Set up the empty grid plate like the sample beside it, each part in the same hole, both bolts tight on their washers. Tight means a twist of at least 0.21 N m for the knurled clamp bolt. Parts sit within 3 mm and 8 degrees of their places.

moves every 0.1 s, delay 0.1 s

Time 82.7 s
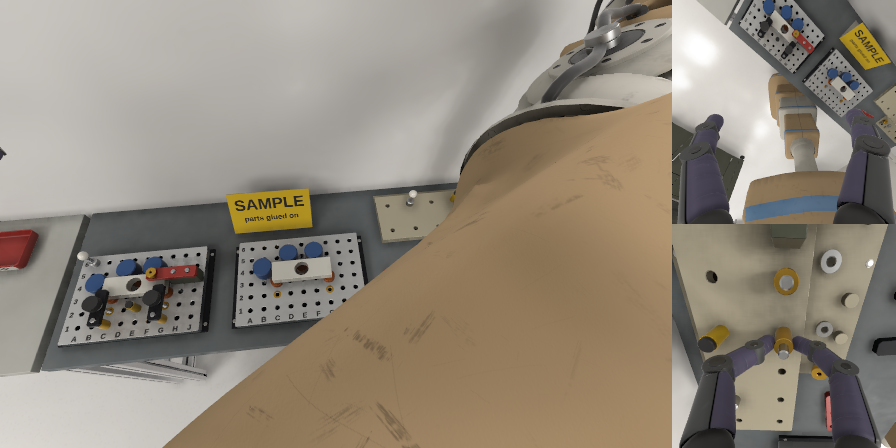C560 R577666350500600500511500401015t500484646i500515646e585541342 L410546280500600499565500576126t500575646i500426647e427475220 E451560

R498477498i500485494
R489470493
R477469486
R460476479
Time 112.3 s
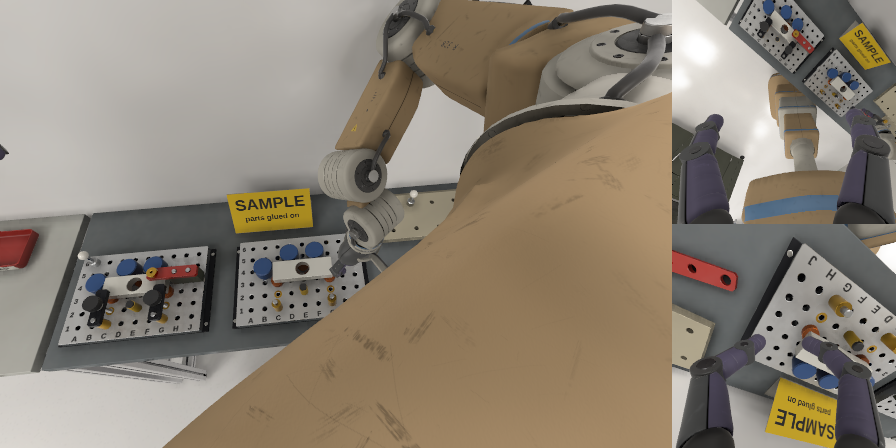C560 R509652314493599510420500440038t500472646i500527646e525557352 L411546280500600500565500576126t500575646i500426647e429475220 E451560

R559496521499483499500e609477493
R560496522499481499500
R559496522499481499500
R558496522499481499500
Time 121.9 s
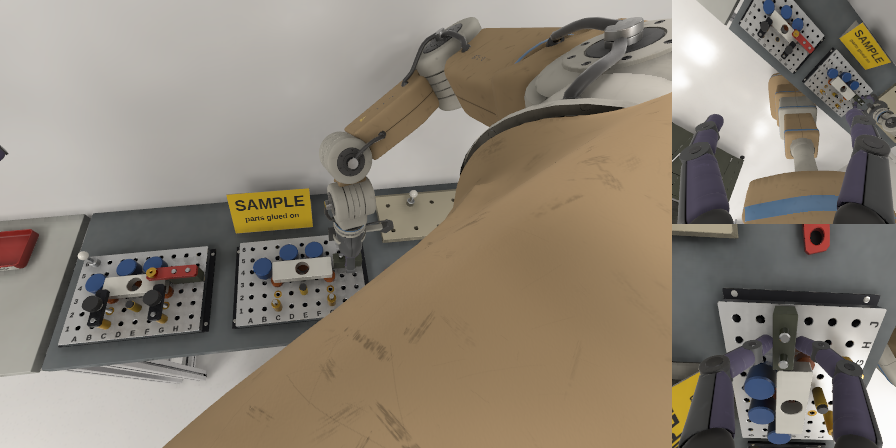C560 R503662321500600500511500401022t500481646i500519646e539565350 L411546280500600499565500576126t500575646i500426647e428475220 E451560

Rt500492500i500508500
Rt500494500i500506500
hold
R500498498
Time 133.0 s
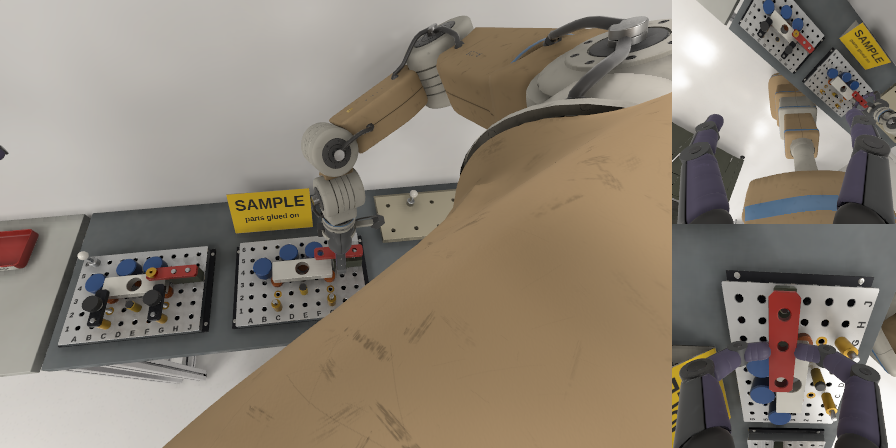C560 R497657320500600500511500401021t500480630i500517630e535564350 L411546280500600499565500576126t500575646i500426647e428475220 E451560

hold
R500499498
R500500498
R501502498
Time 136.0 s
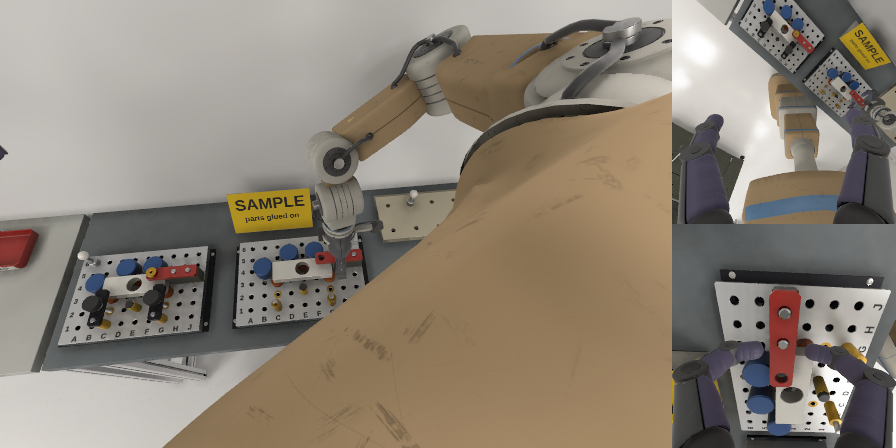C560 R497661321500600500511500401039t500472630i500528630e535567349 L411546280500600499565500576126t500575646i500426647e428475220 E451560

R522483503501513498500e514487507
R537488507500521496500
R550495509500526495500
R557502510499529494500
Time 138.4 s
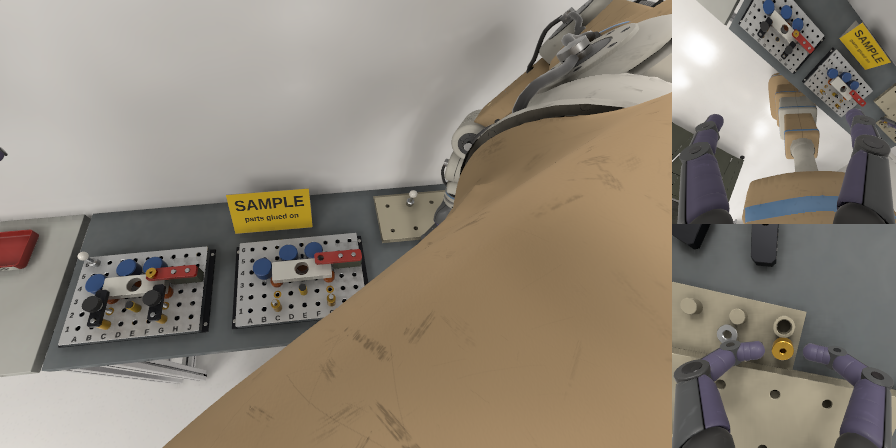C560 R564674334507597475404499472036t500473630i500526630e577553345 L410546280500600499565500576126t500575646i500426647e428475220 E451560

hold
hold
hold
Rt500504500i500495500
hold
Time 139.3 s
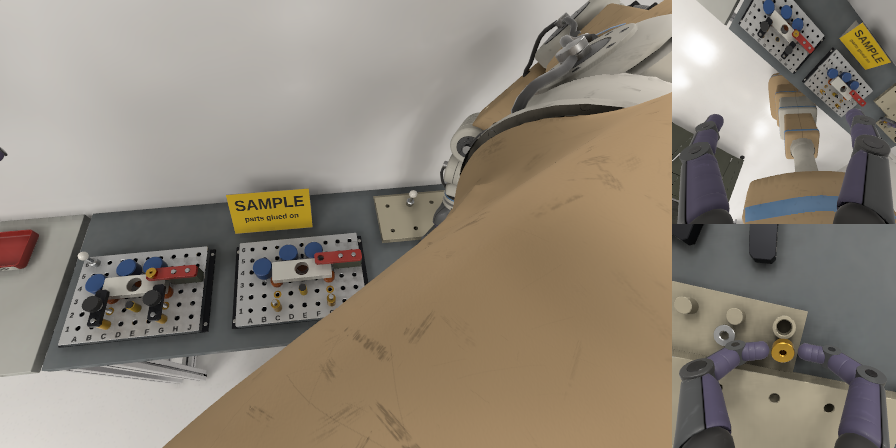C560 R564676334507597475404499471026t500478630i500520630e576555345 L410546280500600499565500576126t500575646i500426647e428475220 E451560

Rt500503500i500495500
Rt500504500i500495500
Rt500504500i500495500
Rt500500499i500498499
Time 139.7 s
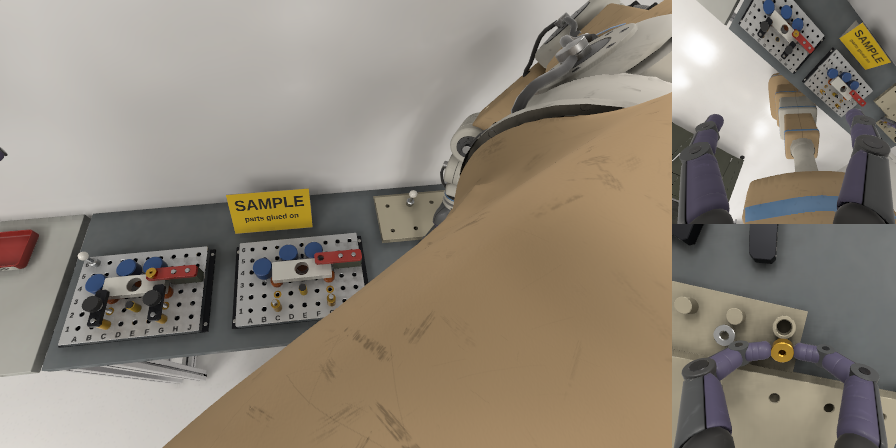C560 R564676334507597475404499471018t500481631i500516631e576555345 L410546280500600499565500576126t500575646i500426647e428475220 E451560

Rt500501498i500495497
Rt500504497i500492495
R500497499i500493496
R499494501t500506498i500492497
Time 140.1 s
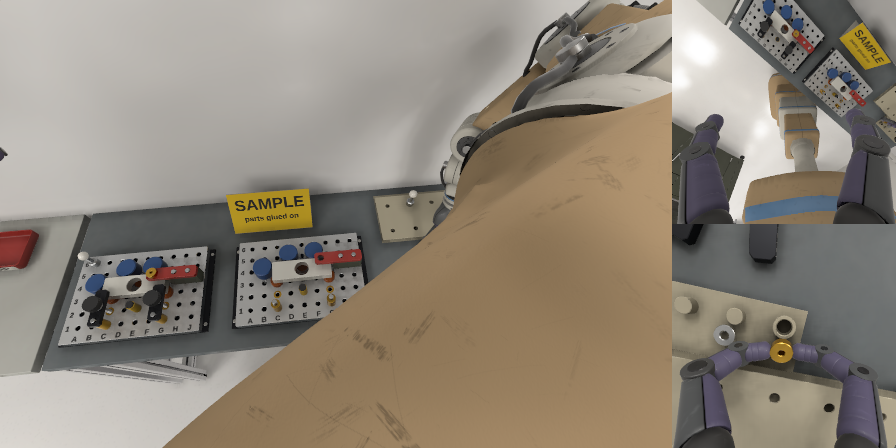C560 R564676334507597475404499471017t500481630i500514630e576555345 L410546280500600499565500576126t500575646i500426647e428475220 E451560

R499489502
R499484501
R492478498501497500500i500492496
R480472494502491501500
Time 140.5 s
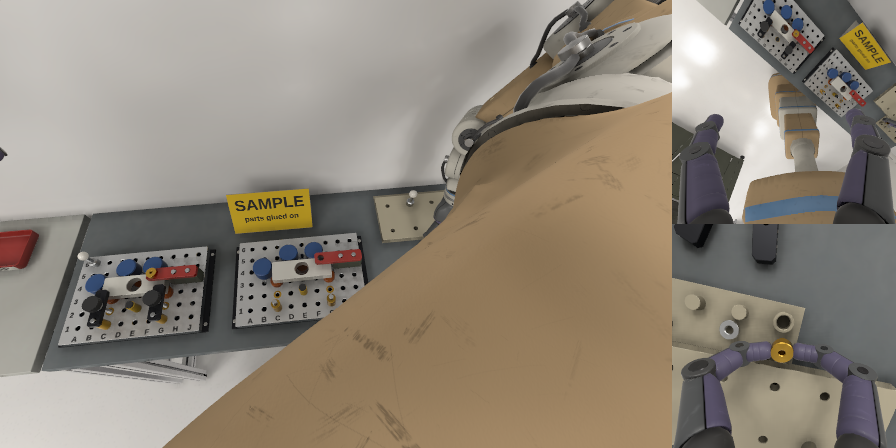C560 R563671335507597475404499471016t500481630i500514630e577552345 L410546280500600499565500576126t500575646i500426647e428475220 E451560

R463472489503485501500
R448477486504480501500
R438481485505477502500e469514513
R435484485505474503500e458519515
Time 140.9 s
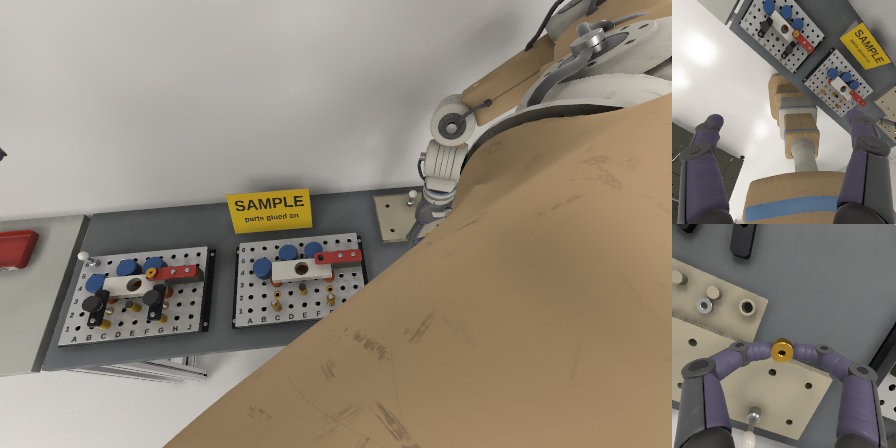C560 R547661331510598482413500450016t500481630i500514630e576549347 L410546280500600499565500576126t500575646i500426647e427475220 E451560

R435486486505473504500
R434486485504472504500
R436485485504472504500
R434485485504472505500
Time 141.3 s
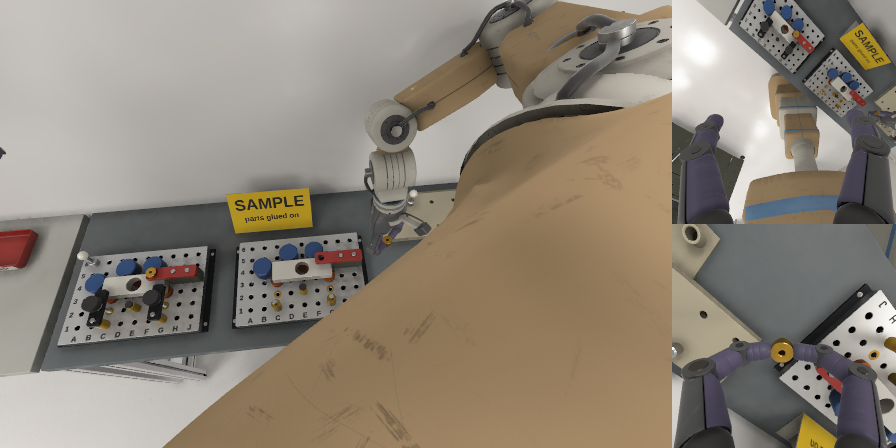C560 R521655326509599492438499422016t500481630i500514630e558557352 L410546280500600499565501576126t500575646i500426647e428475220 E451560

R434487485503473505500e433503502
R438491486503476505500e434494499
R447498489503478505500e444492496
R464508492502481504500
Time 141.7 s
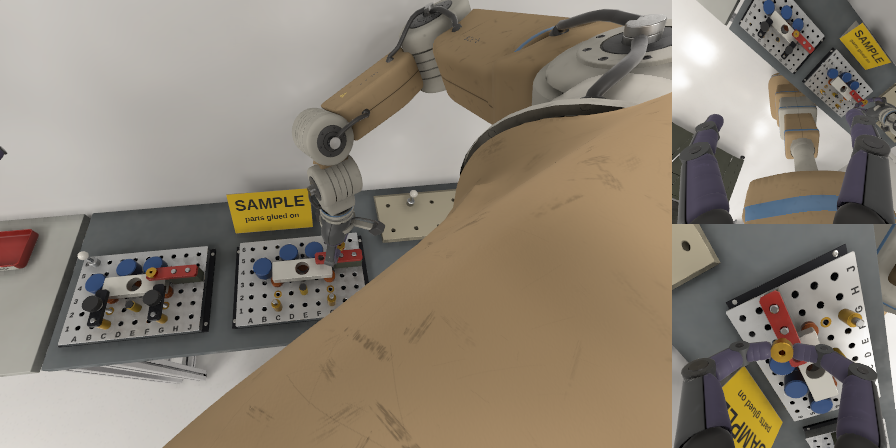C560 R495651321503600499470500405016t500481630i500514630e532559352 L411546280500600499565500576126t500575646i500426647e429475220 E451560

R482513495501487503500
R493512497
R498507498
R500502498500500500500
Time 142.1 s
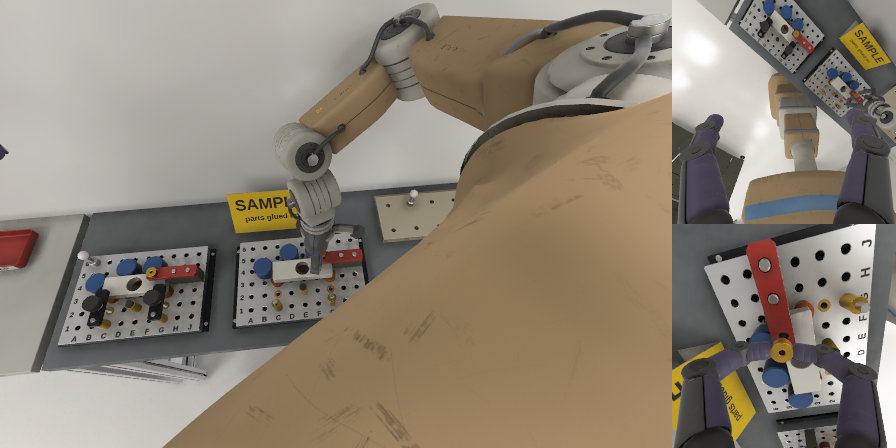C560 R488656319500600500485500401016t500481630i500514630e523560350 L411546280500600499565501576126t500575646i500426647e429475220 E451560

hold
hold
hold
R501499499
R501500499
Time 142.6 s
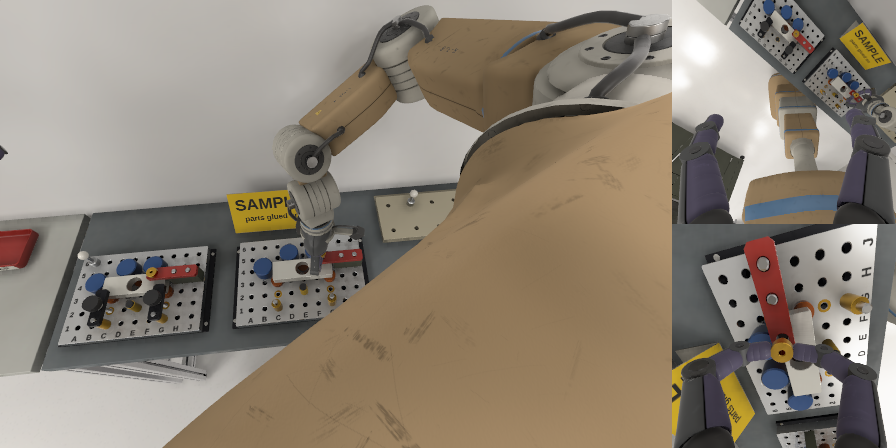C560 R488657319500600500485500401016t500481630i500514630e523561350 L411546280500600499565500576126t500575646i500426647e429475220 E451560

R500502499
R500503498
R500504498
R500505499
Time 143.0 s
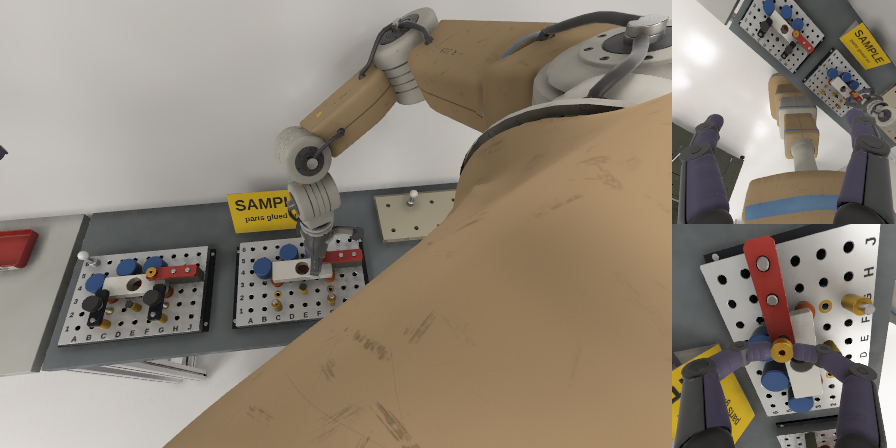C560 R488658319500600500485500401016t500481630i500514630e523562349 L411546280500600499565500576126t500575646i500426647e429475220 E451560

R500505499
R501503498
hold
hold
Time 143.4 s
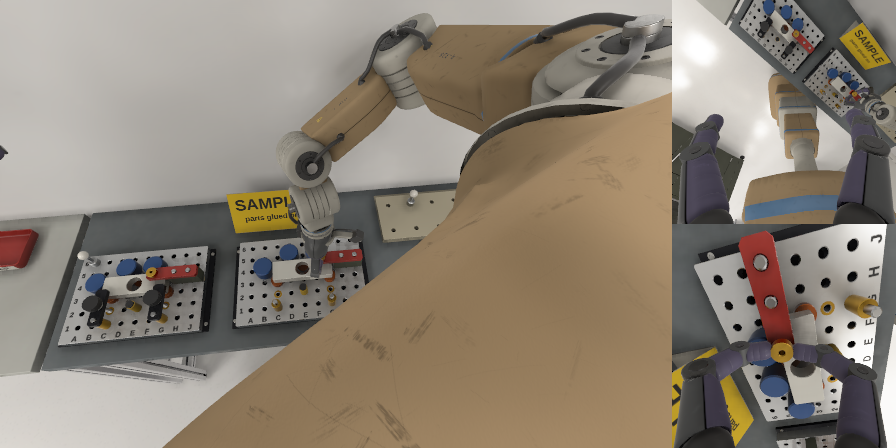C560 R488661319500600500485500401016t500481630i500514630e523563349 L411546280500600499565500576126t500575646i500426647e429475220 E451560

hold
Rt500502499i500496498
Rt500500499i500499500
R500498499t500498500i500502500
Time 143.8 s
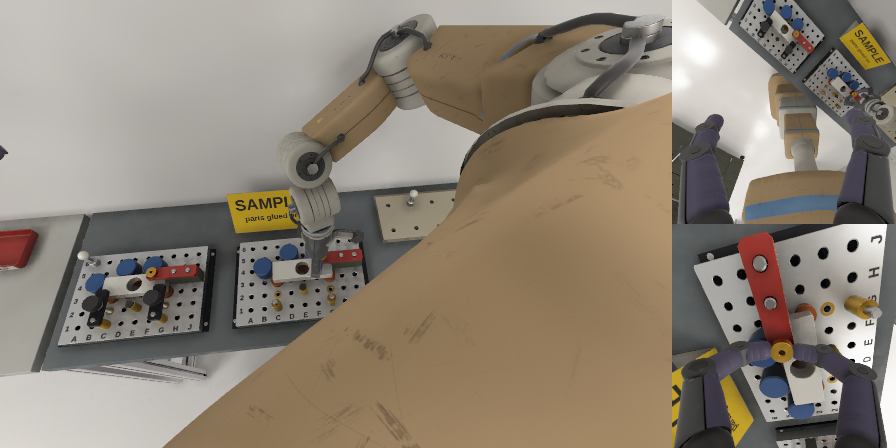C560 R488661319500600500485500401017t500481630i500514630e523563349 L411546280500600499565500576126t500575646i500426647e429475220 E451560

Rt500496500i500504500
Rt500491500i500511500
Ri500511500
Rt500497500i500507500
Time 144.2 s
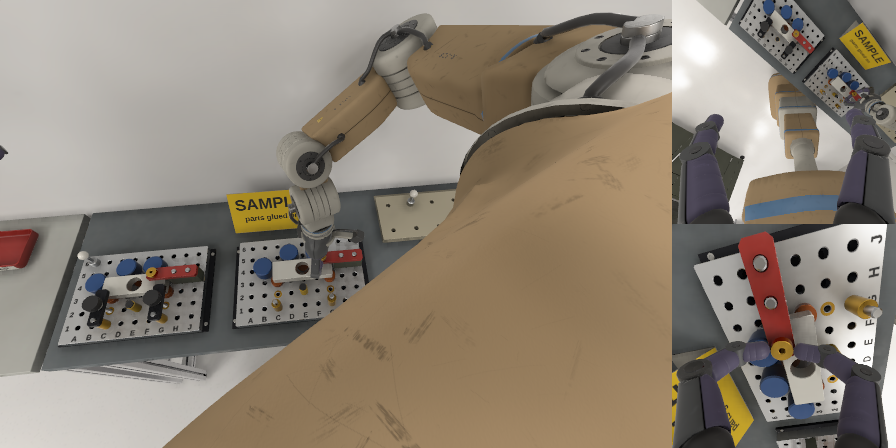C560 R488660319500600500485500401026t500477630i500519631e523563349 L411546280500600499565500576126t500575646i500426647e429475220 E451560

hold
Rt500502500
hold
R500495499
R500489499
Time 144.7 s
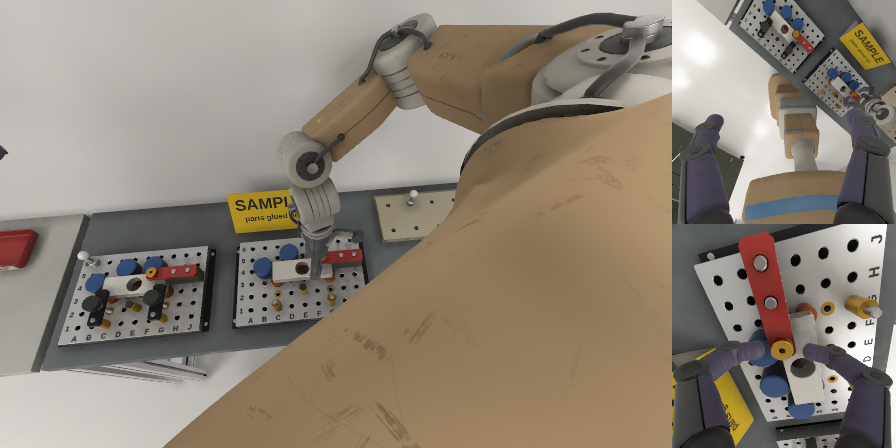C560 R488660319500600500485500401035t500474630i500526631e523563349 L411546280500600499565500576126t500575646i500426647e429475220 E451560

R509483498500497500500
R525481496500491500500
R544486495500485500500
R557496493500482500500
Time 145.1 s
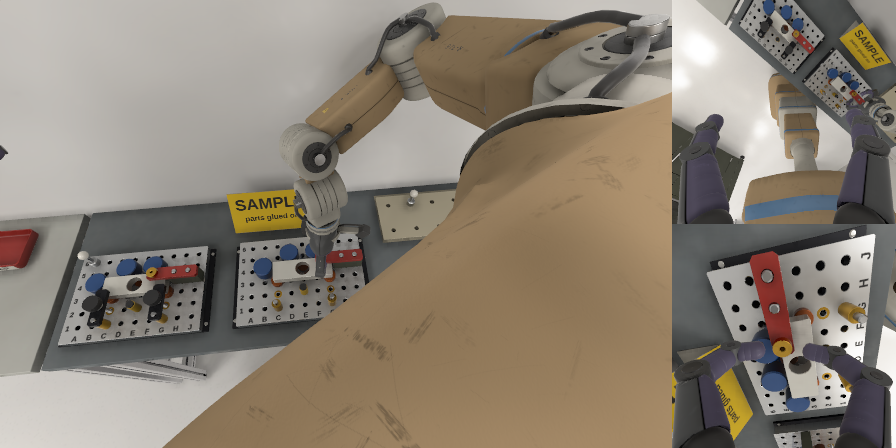C560 R492655319500600500490500400035t500474630i500526631e527560351 L411546280500600499565500576126t500575646i500426647e429475220 E451560

R566503492500479500500
R567506492500477500500
R566507493499475500500e563489495
R567507492499473499500
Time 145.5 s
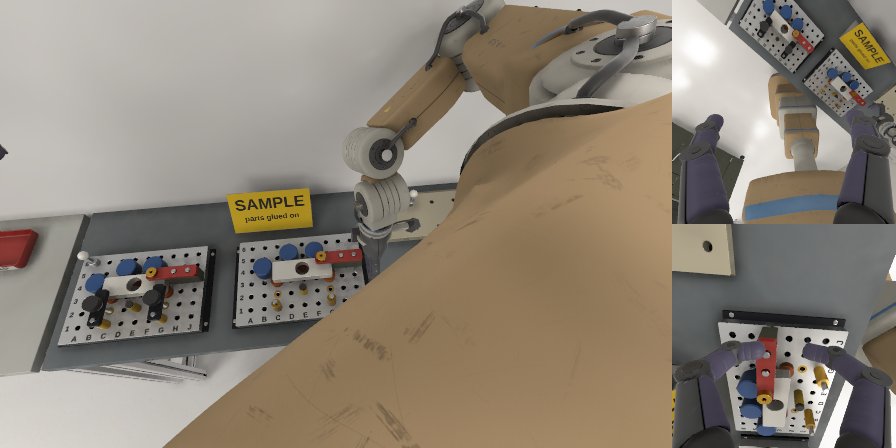C560 R516655317499600501519501402035t500474630i500526631e548559353 L411546280500600499565500576126t500575646i500426647e428475220 E451560

R566506492500472500500
R567506492500472501500
R567507493500471501500
R568507494500471501500
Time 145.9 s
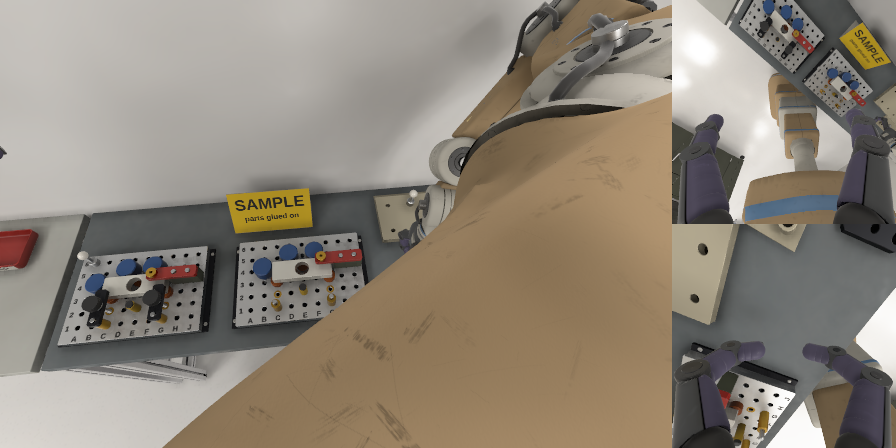C560 R543659314501600500554500416035t500474630i500526631e573552348 L410546280500600499565500576126t500575646i500426647e428475220 E451560

R567506494500471501500
R568506494500472501500
R566508494500473501500e514496489
R563510494500475501500e509505491
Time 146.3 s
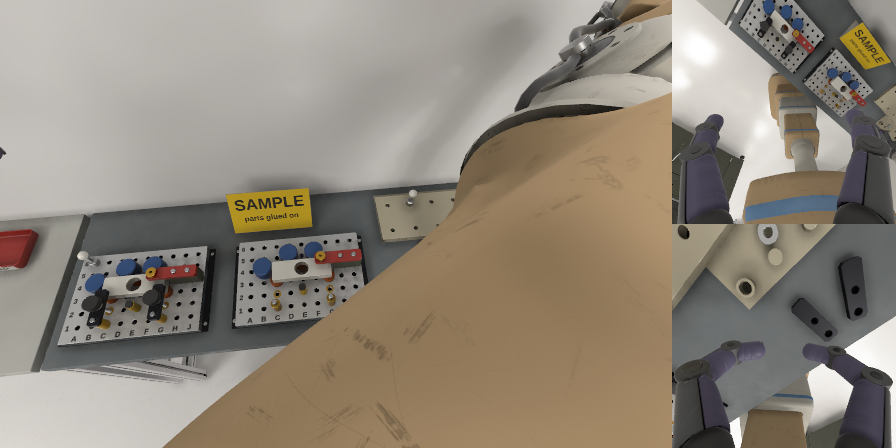C560 R571662313501600500582499443035t500474630i500526631e586544341 L410546280500600499565500576126t500575646i500426647e428475220 E451560

R553513494500477501500e505513492
R535516495501480501500
R519515496501486500500
R507511498500493500500
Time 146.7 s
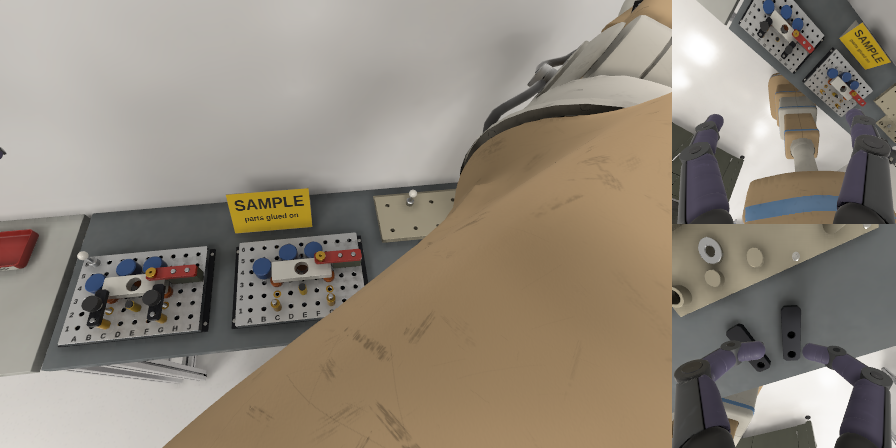C560 R592668311500600500596500472035t500474630i500526631e588549338 L410546280500600500565500576126t500575646i500426647e427475220 E451560

R502507499
hold
hold
hold
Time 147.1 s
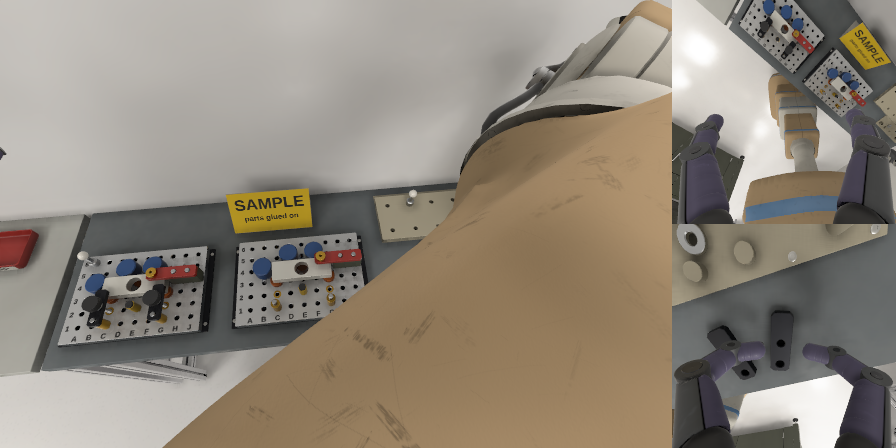C560 R594672311500600500598500479035t500474630i500526631e588553337 L410546280500600499565500576126t500575646i500426647e427475220 E451560

R500500499
R500502499
R500504498501501500500
R500504498
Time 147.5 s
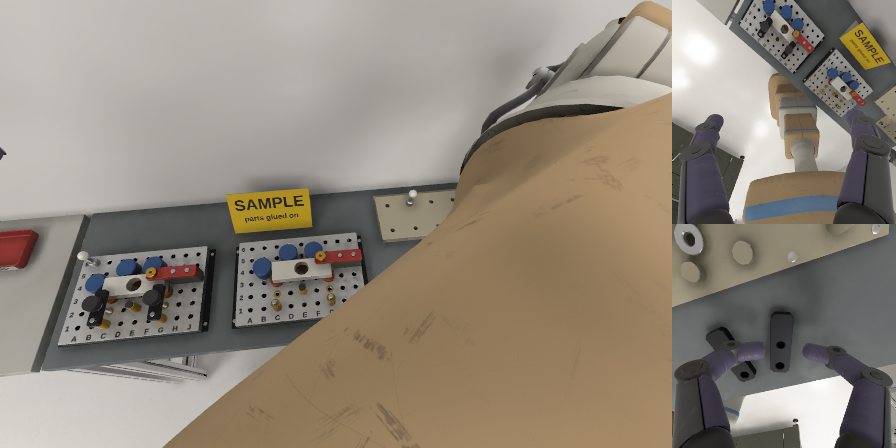C560 R594673311500600500598500478035t500474630i500526631e587553337 L410546280500600499565500576126t500575646i500426647e427475220 E451560

R500505498
R500505499
R500505499
R500504499
